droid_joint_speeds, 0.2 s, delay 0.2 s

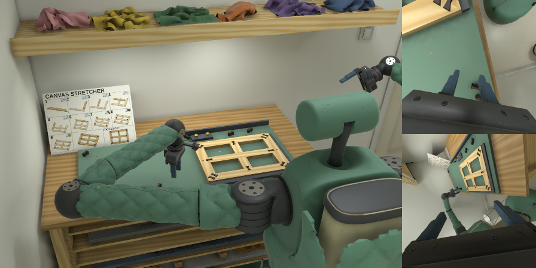R joints 82 83 -66 109 -34 75 -147, 631 -420 361, 3 86 -50, -10 -50 -86, 110. L joints 85 75 -86 129 88 -89 -68, 579 372 105, 0 -1 -100, -85 53 0, 44. Torso joints 584. Base. Camera -743 615 1168, 81 -22 -55, -25 -97 0

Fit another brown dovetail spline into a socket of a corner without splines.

[0.00, 0.00, 0.00, 0.00, 0.00, 0.00, 0.00, 0.00, -0.09, 0.15, 0.00, -0.09, -0.07, 0.07, -0.19, 0.60, 0.000, 0.000, 0.000, 0.00]
